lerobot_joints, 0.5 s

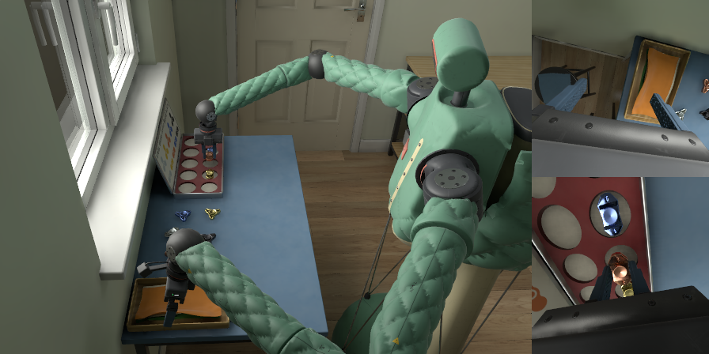R joints 77 50 -92 86 82 -78 115, 858 -365 58, 0 0 -100, -98 -21 0, 30. L joints 73 71 -74 111 73 -81 50, 748 475 212, 26 5 -97, 20 -98 0, 110. Torso joints 633. Base. Camera 427 1175 1217, 10 -77 -63, -99 -14 2
{"right_j1.pos": 77.4, "right_j2.pos": 49.8, "right_j3.pos": -91.7, "right_j4.pos": 86.2, "right_j5.pos": 82.2, "right_j6.pos": -77.7, "right_j7.pos": 115.5, "right_grip.pos": 27, "left_j1.pos": 72.9, "left_j2.pos": 71.5, "left_j3.pos": -74.3, "left_j4.pos": 110.5, "left_j5.pos": 72.8, "left_j6.pos": -81.0, "left_j7.pos": 50.4, "left_grip.pos": 100, "t1.pos": 633.4, "forward.pos": 0.0, "left.pos": 0.0, "turn_left.pos": 0.0}

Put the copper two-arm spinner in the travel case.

{"right_j1.pos": 76.6, "right_j2.pos": 49.7, "right_j3.pos": -91.7, "right_j4.pos": 86.1, "right_j5.pos": 81.7, "right_j6.pos": -77.0, "right_j7.pos": 115.5, "right_grip.pos": 18, "left_j1.pos": 72.9, "left_j2.pos": 71.5, "left_j3.pos": -74.3, "left_j4.pos": 110.6, "left_j5.pos": 72.9, "left_j6.pos": -81.0, "left_j7.pos": 50.4, "left_grip.pos": 100, "t1.pos": 633.5, "forward.pos": 0.0, "left.pos": 0.0, "turn_left.pos": 0.0}
